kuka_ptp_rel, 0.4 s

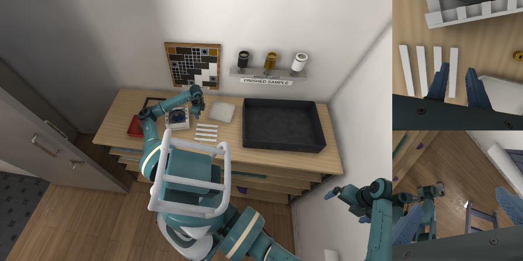R joints -2 116 17 99 118 -99 16, 362 -441 283, 0 0 -100, 0 -100 0, 110. L joints 61 62 -50 102 -101 106 -34, 446 355 99, 0 1 -100, 92 39 0, 26. Torso joints 379. Base. Camera -67 -175 1055, 37 41 -84, 66 -75 -7

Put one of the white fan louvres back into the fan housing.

R: PTP_REL {A1 0.10, A2 0.02, A3 0.01, A4 0.07, A5 0.03, A6 -0.05, A7 0.07}
L: PTP_REL {A1 0.91, A2 -9.93, A3 -6.80, A4 -4.28, A5 -5.13, A6 -4.36, A7 13.37}
